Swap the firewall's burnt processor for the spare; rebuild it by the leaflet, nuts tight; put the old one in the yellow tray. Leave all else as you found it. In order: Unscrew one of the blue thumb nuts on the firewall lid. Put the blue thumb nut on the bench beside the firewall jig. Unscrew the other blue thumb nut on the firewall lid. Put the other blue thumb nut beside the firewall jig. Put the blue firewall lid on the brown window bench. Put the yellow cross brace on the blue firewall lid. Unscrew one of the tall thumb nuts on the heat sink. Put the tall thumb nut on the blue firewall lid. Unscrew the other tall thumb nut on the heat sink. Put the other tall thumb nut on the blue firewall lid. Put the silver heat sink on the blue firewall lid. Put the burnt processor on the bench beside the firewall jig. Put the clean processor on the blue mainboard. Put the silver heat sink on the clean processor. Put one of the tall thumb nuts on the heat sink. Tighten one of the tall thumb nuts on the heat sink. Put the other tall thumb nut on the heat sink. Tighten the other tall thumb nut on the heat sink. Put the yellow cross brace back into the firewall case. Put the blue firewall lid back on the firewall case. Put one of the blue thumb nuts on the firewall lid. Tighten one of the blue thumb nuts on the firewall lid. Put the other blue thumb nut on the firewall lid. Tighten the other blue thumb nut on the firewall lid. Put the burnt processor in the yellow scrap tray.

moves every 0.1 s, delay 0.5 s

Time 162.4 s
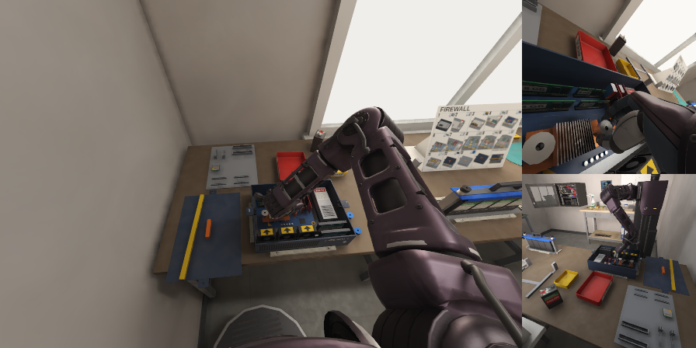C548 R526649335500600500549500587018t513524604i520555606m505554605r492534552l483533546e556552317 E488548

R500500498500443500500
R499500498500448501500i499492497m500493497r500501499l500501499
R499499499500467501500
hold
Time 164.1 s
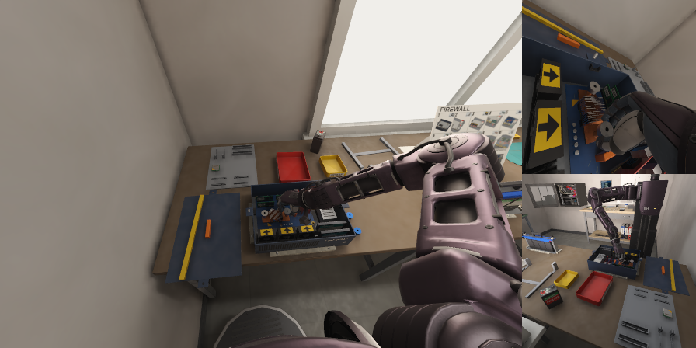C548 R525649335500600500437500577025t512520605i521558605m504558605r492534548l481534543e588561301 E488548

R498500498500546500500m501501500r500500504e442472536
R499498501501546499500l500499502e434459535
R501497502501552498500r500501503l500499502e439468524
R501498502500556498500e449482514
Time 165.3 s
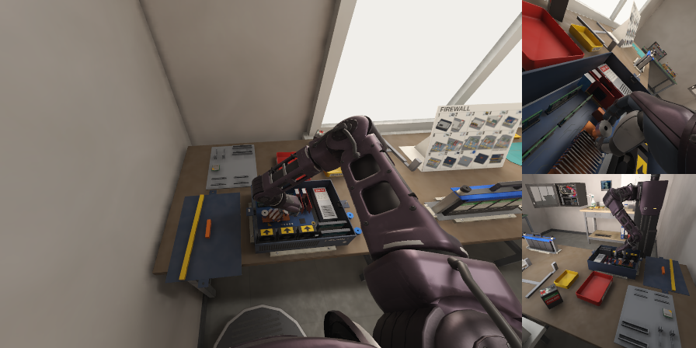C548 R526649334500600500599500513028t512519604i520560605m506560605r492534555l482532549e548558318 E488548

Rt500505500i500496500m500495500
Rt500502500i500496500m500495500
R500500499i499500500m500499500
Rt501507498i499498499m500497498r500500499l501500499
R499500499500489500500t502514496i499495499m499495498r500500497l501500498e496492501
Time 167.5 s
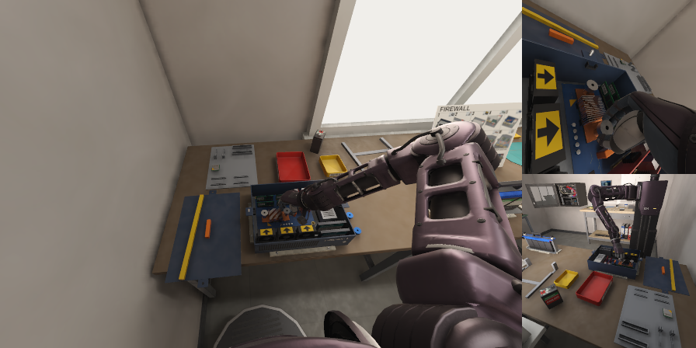C548 R526648334501600499420501560018t512525604i519556605m504555605r492535547l482535543e584553305 E488548

R499499499t500508498i500496499m500497499
R499499499500504500500t500501500i500499500m500499500
R497500499500523500500t500498500i500502500m500502500e515521487
R498500499500543500500t500497500i500504500m500504500e522541479
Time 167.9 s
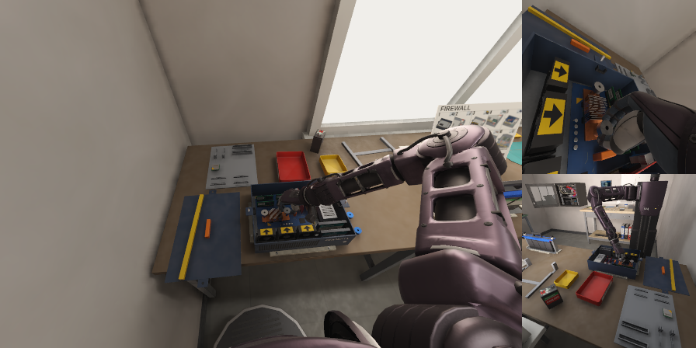C548 R526648335500600500416500554018t512524604i519556605m505554605r492535547l482535543e585553304 E488548

R501499498500553499500i500502500
R501499499500557499500m500502500
R499499500501557500500t501499500m500501500r500500501l500500501e479521512
R499500500501556500500e469515519
R497500499500551500500i500501500r500500501e456494530
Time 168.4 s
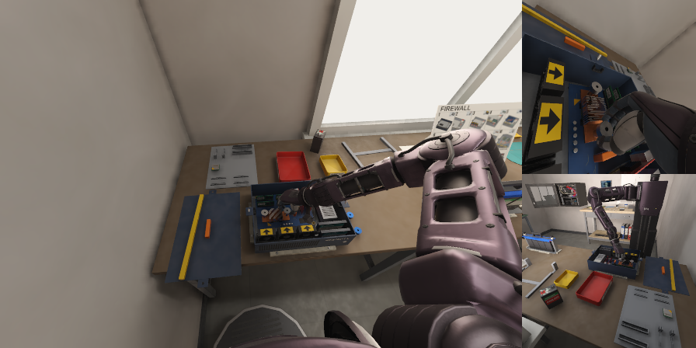C548 R525648335500600500430500571023t510520604i519557605m504555605r492535547l482535543e589562300 E488548

R498501498500546499500r500500503l501498503e442469538
R500498501501546498500m501500500e435459535
R502497501501551498500r500500503e438467524
R501498500500556499500l500500501e449479514
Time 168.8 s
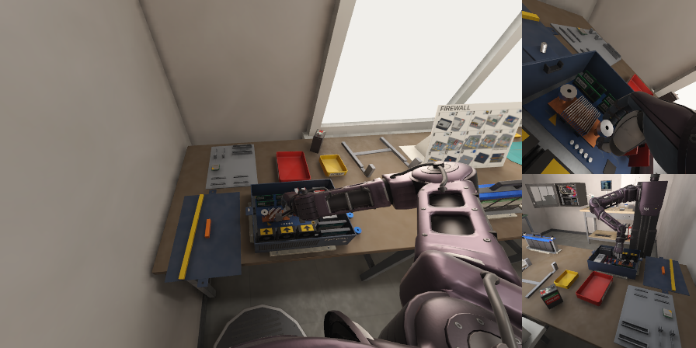C548 R526648334499600499503501600025t512520604i519558605m504559605r492535548l481535543e583572303 E488548

R501499500500557499500r500500502l500500502e460490508
R500499500500546499500t501499500l500500503e474495504
R499498500500525499500r500500502l501499502
Rl500500501
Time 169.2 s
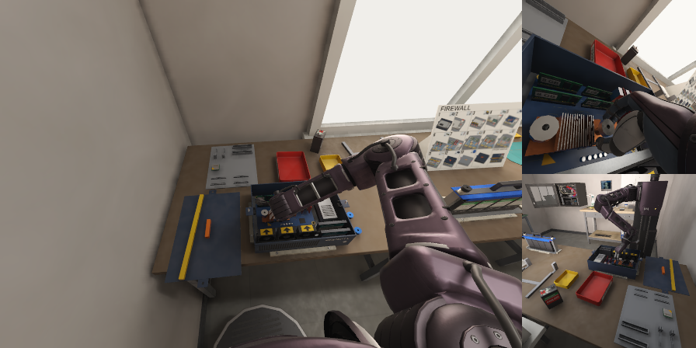C548 R526648334499600500566501575027t512520604i520559605m505559605r492535551l482533546e559559316 E488548

Rm500501500r500500501l500500501
Rr500499501
Rt500505500i500496500m500495500r500499502
Rm500495500
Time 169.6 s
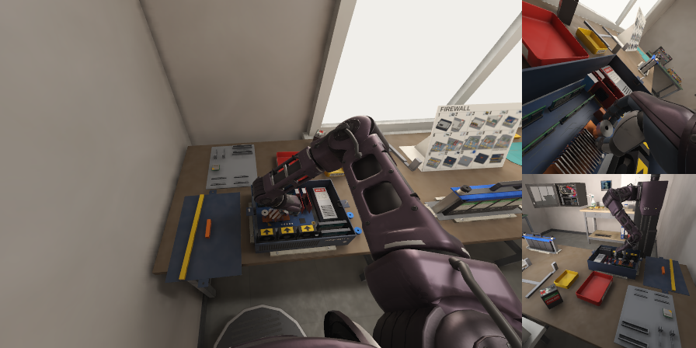C549 R526648334500600500599500515027t512519604i520559605m505559605r492535553l482533549e547557318 E488548

Ri500496500m500495500
R499500499500499500500t500499500i500496500m500495500
Rt500501500i501500500m500499500
Rt500507499i500499500m500498499r500500499
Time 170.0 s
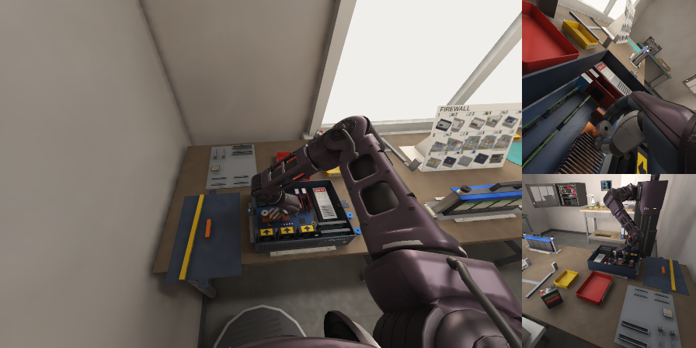C548 R526649335500600500599500512026t513520604i519558605m505559605r492534555l482533550e547558318 E488548

R499499499500489500500t501513497i499496499m500496498r500500497l500500498
R499499499501468500500t501516495i499493498m499494497l501500498e499486501
R500499499501452500500t501514496m499493497r500500498
R500499499500446500500t501515496i499492498m500492498r500500498l501501498e523493497
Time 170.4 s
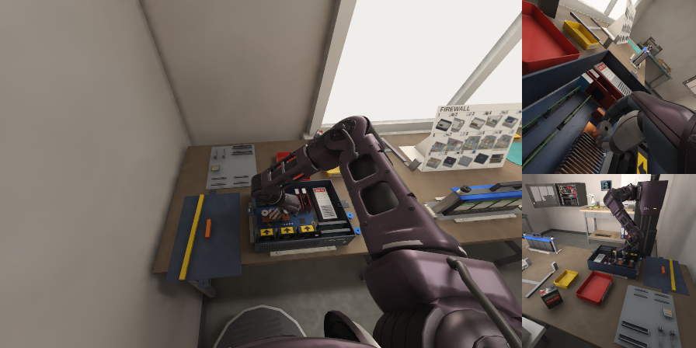C548 R526649335500600500599500513021t513521605i520555605m506554606r492534556l482533550e547558318 E488548

R500499499499444500500r500500498e544505493
R499499499500444500500r500500498l500500498
R499500499500444501500
R498500499500444500500r500500498l500500498
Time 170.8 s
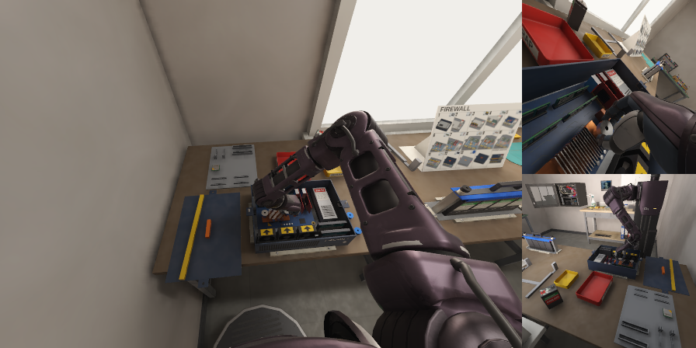C548 R526649335500600500586500550018t513524604i520555605m505554605r492534553l482533548e548553318 E488548

R498499498500445500500
R499500498500444501500
R500500499500444501500m500492497r500501498l500501499
R499500498500444500500e531507481
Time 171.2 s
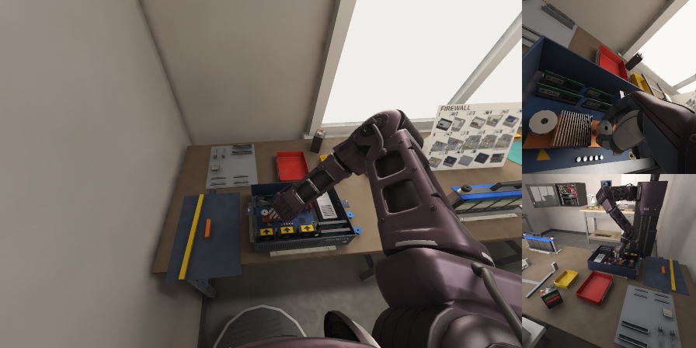C548 R526648335500600499523501597018t513524605i520555605m505554606r492534551l482533546e564553315 E488548

R499500499500455500500
R499499499500475502500
Rt503514496r499501499l500501499e506504497
hold
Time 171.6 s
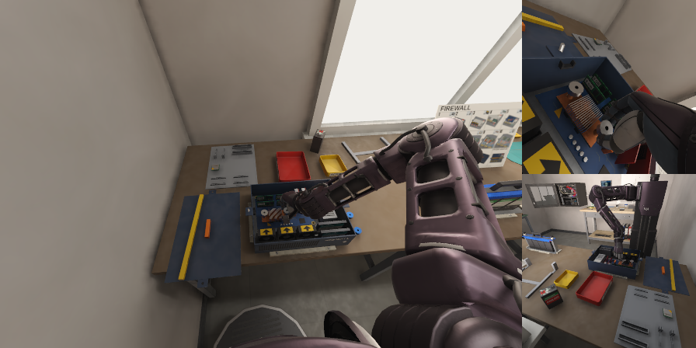C548 R525648334500600499445501584018t512524604i520555605m505554606r492534549l482534544e581553306 E488548

R499499499500501500500
hold
R499499498500500500500
hold
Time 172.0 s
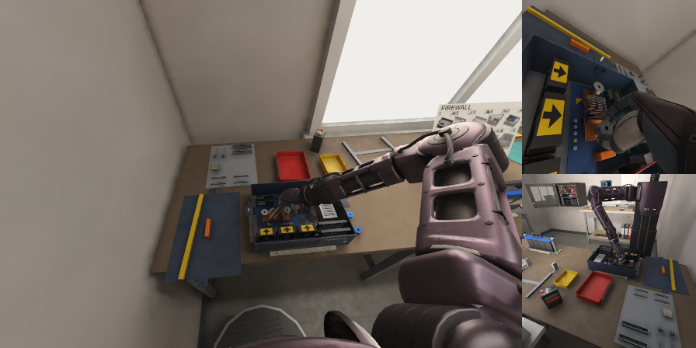C549 R526647334500600500416500554018t512524605i520555605m506554606r492535548l482535543e585553303 E488548

hold
hold
Rt501510498i499495499m499495498
R498500499500505500500t500502500i500499500m500499500
R498500498499522500500t500498500i500501500m500501500
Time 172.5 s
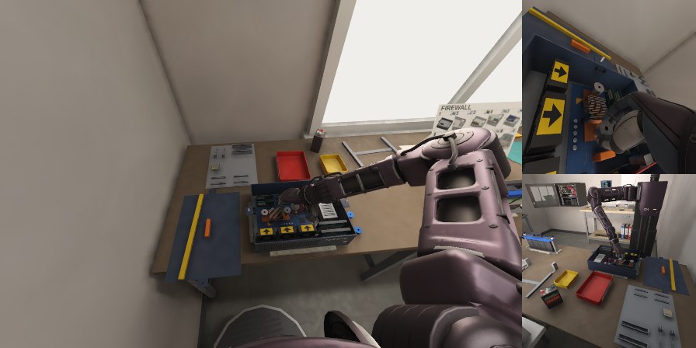C549 R526647334499600500415499553018t513524605i520555605m506554606r491536547l482536543e586554303 E488548

R499500498499541499500t501497500i500504500m501504500
R500500499500552499500t501496500i500506500m500505500
R500500500500556500500t501497500i500504500
R500500501500558500500e480524511
R499500500500558500500m500501500r500500501l500500501e470517519
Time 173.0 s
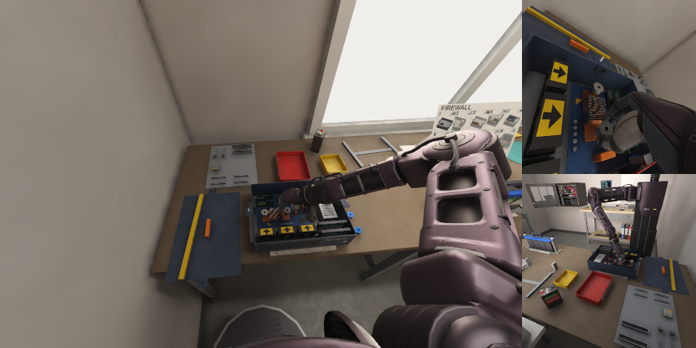C548 R525647334499600500422499563021t511521605i520555606m505555606r491536547l482536543e588557301 E488548

R498500499500552499500r500499503l500498502e460499528
R498500498500544499500t500501500l501498505e447474536
R500499500501541499500r500499505l500499503e441461535
R501498501501546498500i500499500m500499499e440465527
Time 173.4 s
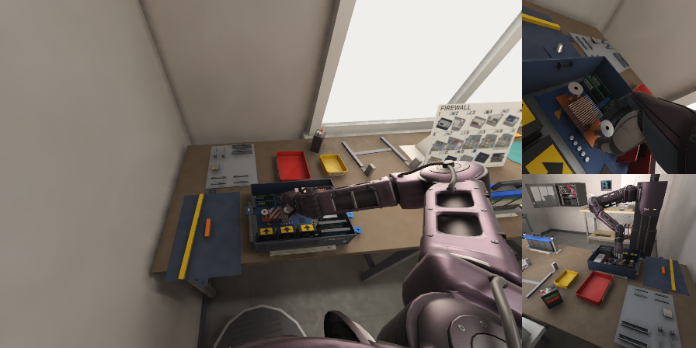C548 R526647335499600499487501599029t513518605i520560606m505560606r491536547l482536543e587570300 E488548

R501497501500552498500r500499504l500500501e444475518
R501497500500556498500r500500502e453485511
R500498500500556499500r500500502l501500501e465494506
R499499499500539499500l500500501e478499503
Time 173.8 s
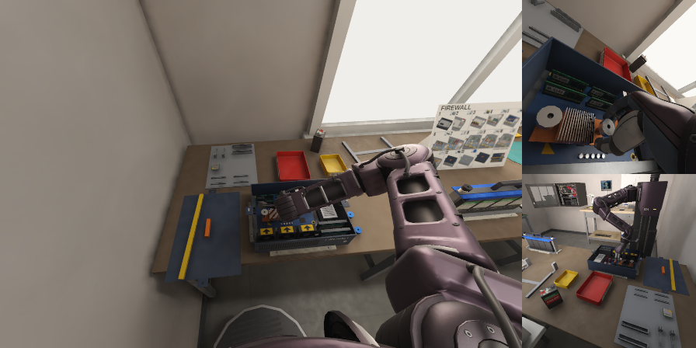C548 R525648334498600499550501586029t513519605i520560606m505561606r491534551l482534547e568563313 E488548

R498499499500518499500l500500501
Rl500500501
hold
hold
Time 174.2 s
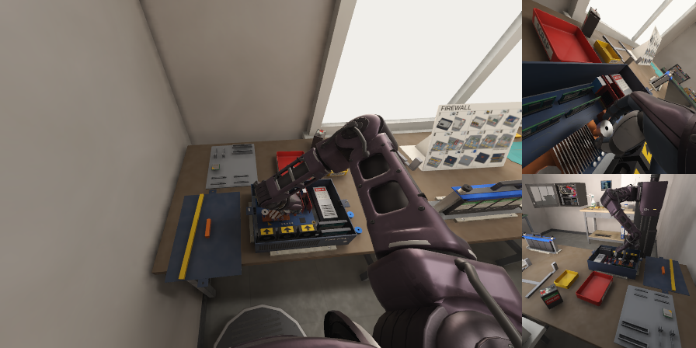C548 R526647335499600500596501528028t513519605i520559606m505559605r491534554l482534548e549556318 E488548

hold
R500499499t500506500i500494500m500495500l501499501
hold
Rt500506500i500494500m500495500
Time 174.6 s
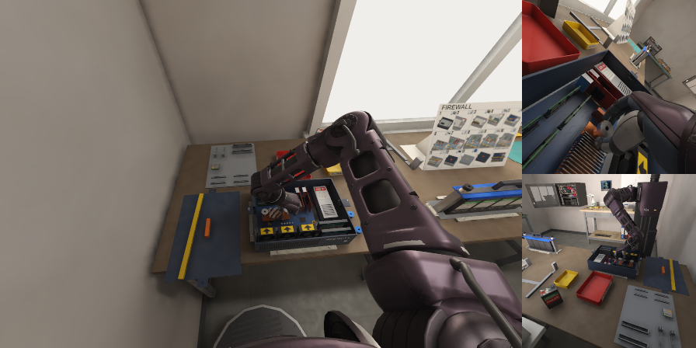C548 R526646335500600500599500512028t513519605i520559606m505559605r491534555l482534549e547555318 E488548

R499500499500499500500t500501499i500499499m500495500
Rt500506498i500496499m500499499
R499500499500496500500t501512497i499494498m500497498r500500498l500500499
R499499499501477500500t501518495i499491498m500494497l500500498e499489500
R500499499501457500500r500500497l501500498
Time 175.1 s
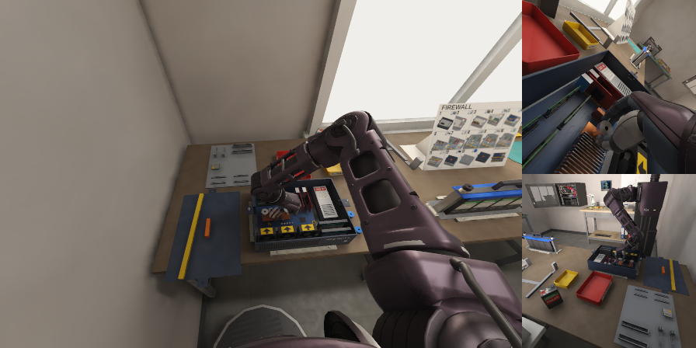C548 R526646335500600500599500512020t513522605i520555606m505555605r491534555l482533550e547555318 E488548

R500499499500446500500l501500498
R500499499499445500500i499491497r500500498l501500498e536500494
R499500499499445500500t502516495m499494498r500500498l500500498
R499499499500445501500r500500498l500500498
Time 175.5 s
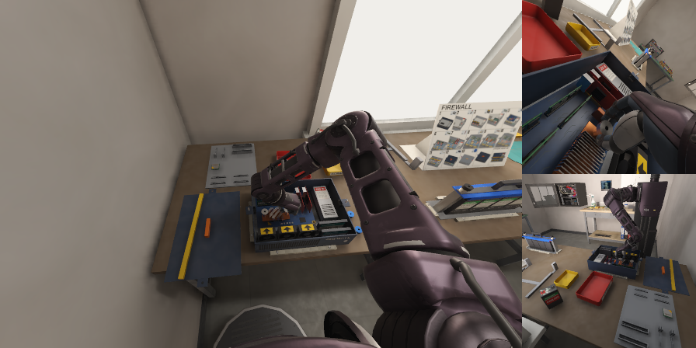C549 R526647335500600500597500526018t513523605i520554606m505554605r491534554l482533549e547555318 E488548

R499499499500444501500
R498499499500444501500r500500498l500501498
R499499499501444500500
R499499499501445500500
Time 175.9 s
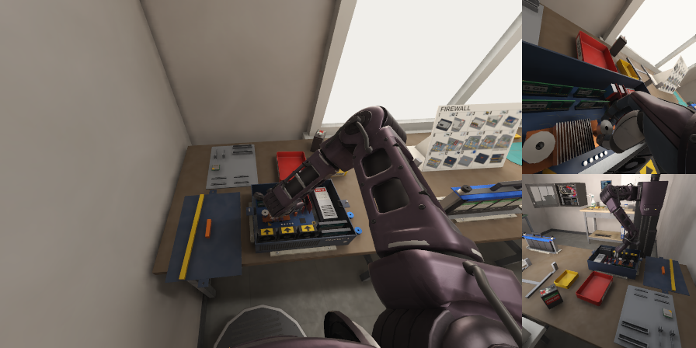C548 R526646335500600499549500587018t513524605i521554605m505554605r492534551l483533546e558551317 E488548

R499500498500444500500r500501499l500501499
R499500498500447501500e519503488
R499499499500466501500e513507491
hold
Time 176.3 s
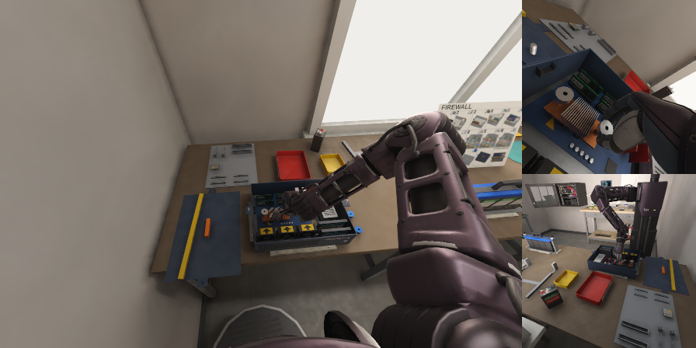C548 R525646334500600499471501596018t513524604i521554605m505554605r492533549l482534544e577552309 E488548

Ri498490497r500501499
R498499499500500500500
Rt501512497i499493498m500496498
Rt501504499i500498499m500499499
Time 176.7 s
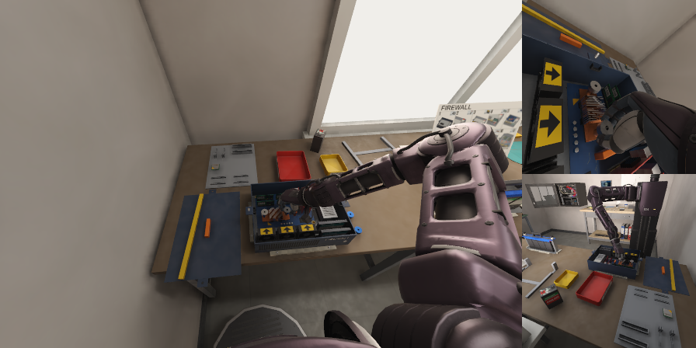C548 R526647334500600500417500556018t513524604i521554605m505554605r492534548l482535543e586554303 E488548

R499499499500504500500t500499500i500501500m500501500r500499501
R498500498500522500500t500497500i500503500m500503500e516525485
R499500498500543500500t500496500i500505500m500505500
R502499499500554499500m500503500e508536488
R501499500501556499500l500500501
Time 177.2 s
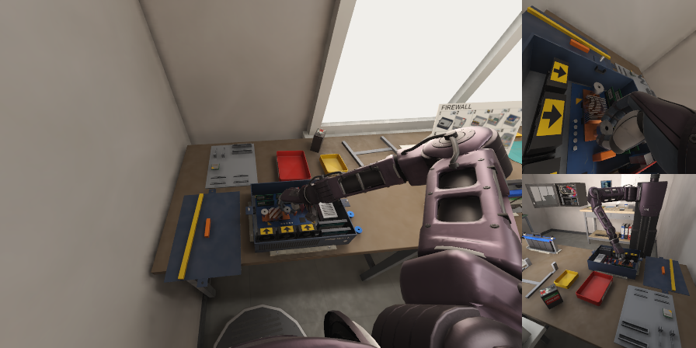C548 R526646335500600500416500555019t513523605i520555605m505554605r492535547l482535543e586553303 E488548

R498499501501556500500r500500501e478524512
R498500500501555500500m500501500r500500503l500499503e469519518
R497500499500546500500r500500503e462499526
R498500498500536500500r500499503l500500503e454471534
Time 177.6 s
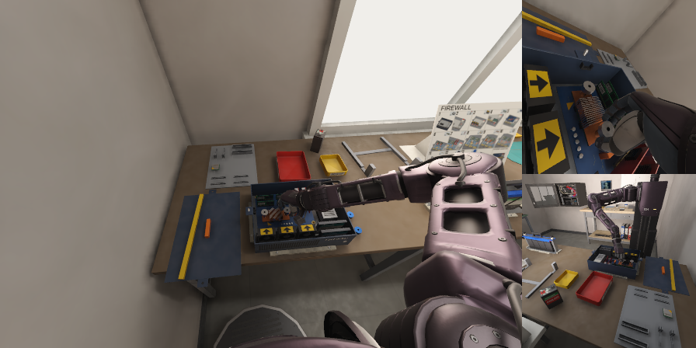C548 R526647334500600499454501589027t512519605i520559605m505559605r492534548l482535543e591566298 E488548

R500499500500531499500t500501500r500499503l500500502e451462532
R501498501500533498500r500500503l501499503e450466525
R501498501500543498500e446472520
R501498501501551498500l500500501e449480514
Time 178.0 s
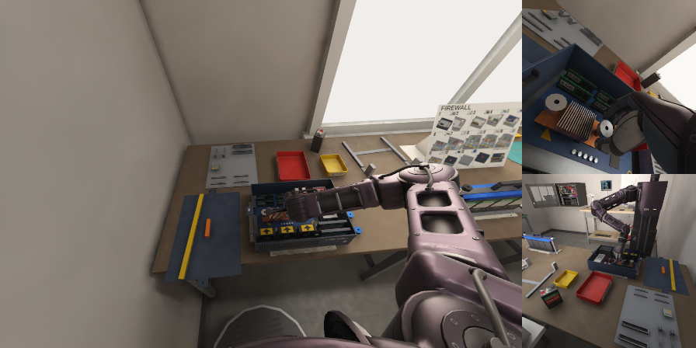C548 R525647334499600499527501596029t512518605i520560605m505559605r492534551l482534546e580572305 E488548

R500498501501556499500r500500501l500500501e460490508
R499498500500550499500e472495504
R499499500499530499500
hold
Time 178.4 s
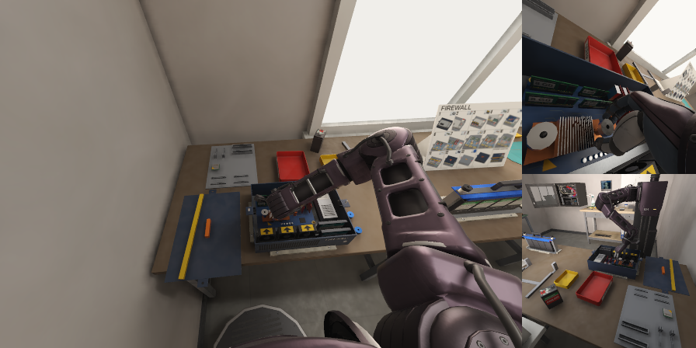C548 R526647334499600499570501571028t512519605i520560605m505560605r492534554l482533549e559559316 E488548

R500499499500501500500
hold
hold
Rt500506500i499495500m501496501
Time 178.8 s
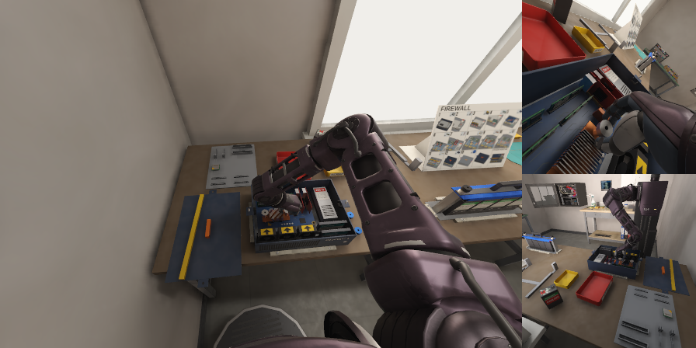C548 R526647335500600500599500513028t512519605i520560605m505560605r492534555l482533550e547556318 E488548

hold
R499499499501499500500t500505500i500495500m500495500
Rt500500499i500495500m500494500
Rt500502500i500499500m500498500
R499500499500496500500t501509498i499497499m500497499
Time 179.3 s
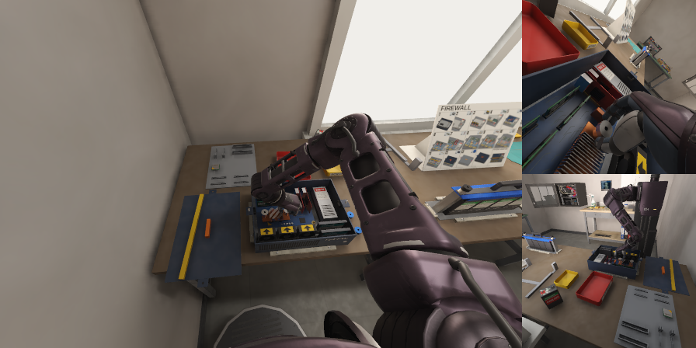C548 R526647335500600500599500512028t512519605i520560605m505560605r492534555l482533550e547556318 E488548

R499500499500477500500t502515496i499495498m500496497r500500498l500500498e498489501
R500499499500457500500t502518495i499493498m499493497l501500498
R500499499500447500500i499492498r500500497l501500498
R500499499500444500500t501516495l501500498e534499495
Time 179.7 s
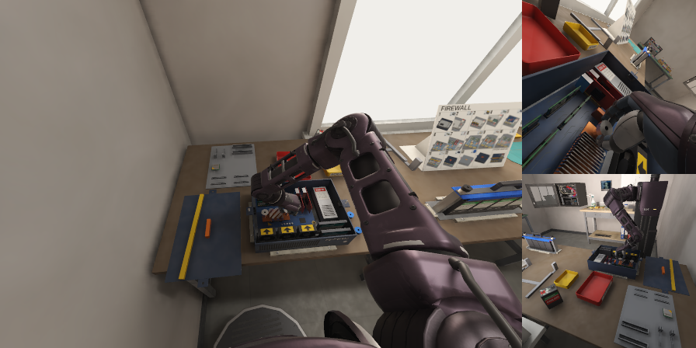C548 R526647335500600500599500513021t512521605i520555606m506555606r492534555l482533550e547556318 E488548

R499499499500444500500r500500498l500500498e555512489
R499500499500445501500t500515495r500500498l500500498
R499499499500444501500
R499499499500444500500i499491497r500500498l500500498
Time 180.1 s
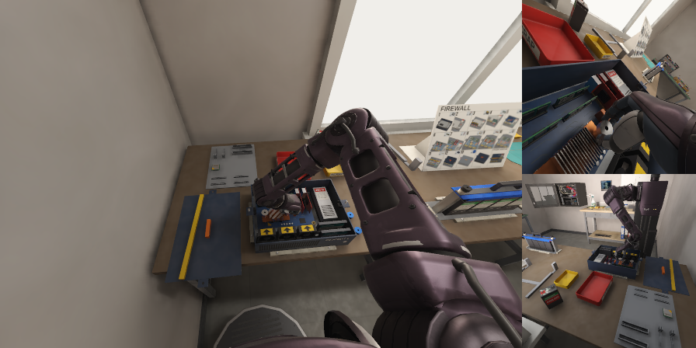C548 R526648335500600500585500552018t513524605i520555605m505554605r492533554l482533548e549552318 E488548

R499499499500444500500
R500499499500444500500
R500500499500444500500r499501498l500501499
R499500499500447501500e519504488
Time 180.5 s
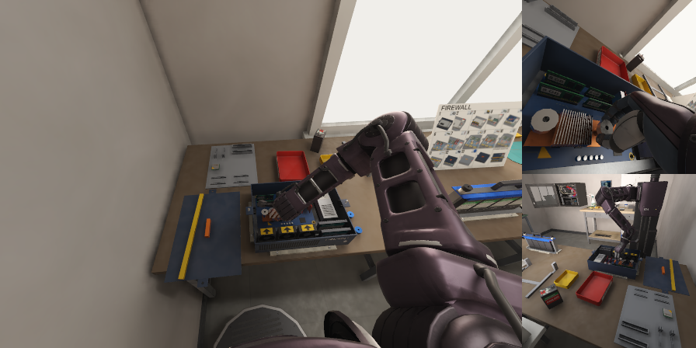C548 R526646334499600499521501598018t513524604i520555606m505554605r492533551l483533546e568552313 E488548

R499499499500467501500e515509490
R499498500501488502500
hold
R498499499
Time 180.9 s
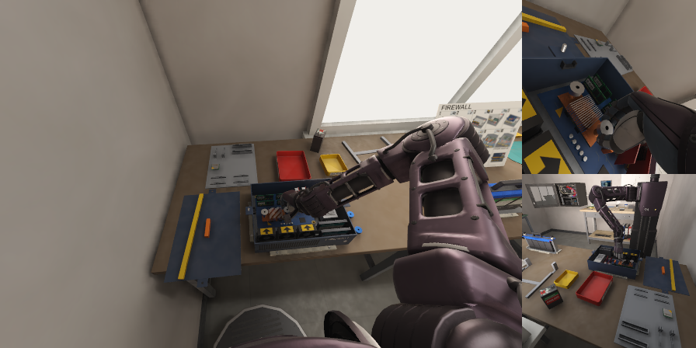C548 R526647334501600499444501583018t512524604i520555605m504554605r492533549l482533544e583552305 E488548

hold
Rt501512497i499494498m501495498r500501499l500501499
R499499499t500504499i500498499m500498499r500501500l500501500
R499499499500504500500t500499500i500501500m500501500r500499500l500500501
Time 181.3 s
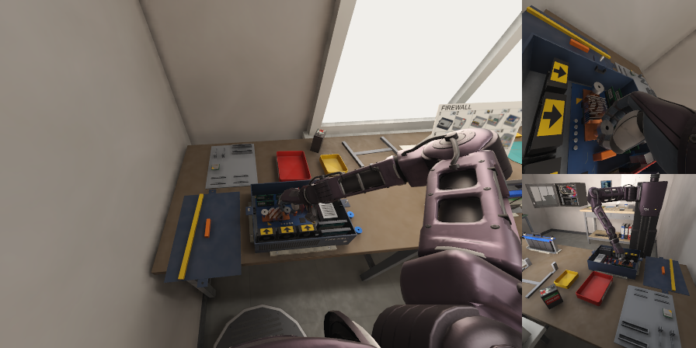C548 R526646334499600500416500554018t512524604i520555605m505554605r491534548l482534544e587554302 E488548

R498500498500522499500t500497500i500503500m499503500r500499500l500499501
R499500498500543499500t500497500i500505500m500504500
R501499499500554500500i500503500e506533490
R501499501501557500500m500502500
R498499501501557500500
